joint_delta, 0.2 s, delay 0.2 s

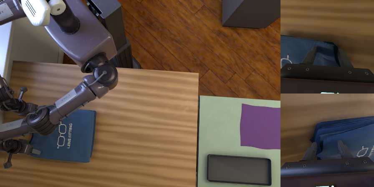R joints 105 10 -121 87 -46 24 128, 484 47 892, -8 28 -96, -69 68 26, 58. L joints 96 0 -132 41 -79 18 -6, 635 205 887, 2 37 -93, 69 -67 -26, 59. Torso joints 717. Base. Camera 97 460 2074, -10 -10 -99, -76 64 1

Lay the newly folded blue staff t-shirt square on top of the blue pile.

R505498498500495497499499 L504508509513509491510499 B500500500
